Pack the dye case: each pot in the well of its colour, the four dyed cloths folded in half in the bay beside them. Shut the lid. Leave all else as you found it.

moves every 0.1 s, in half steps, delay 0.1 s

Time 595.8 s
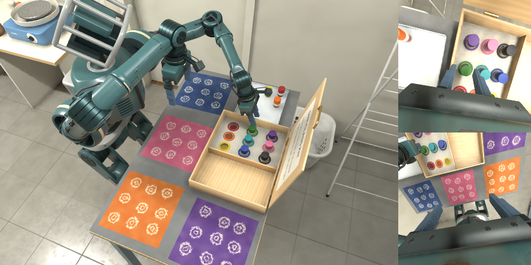C553 R477673429501600501461501408110e426637376 L549745456532594487462500408040e506680532

L532492571
L536500580
L537502583e482504551
L538504581
L540502581
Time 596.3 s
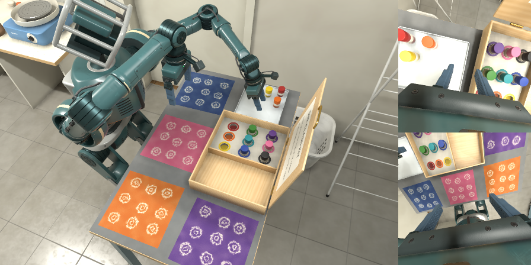C553 R477673429501600501461501408110e426637376 L558743476532594486461500408050e502680546

L539502583
L537502583
L535502578
L533502575
L531504570
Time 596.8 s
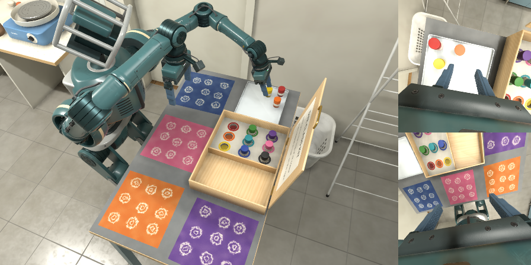C553 R477673429501600501461501408110e426637376 L568743498532594486461500408050e497684557

L530506564
L525518554
L519532541e499506504
L511542526
L505542510
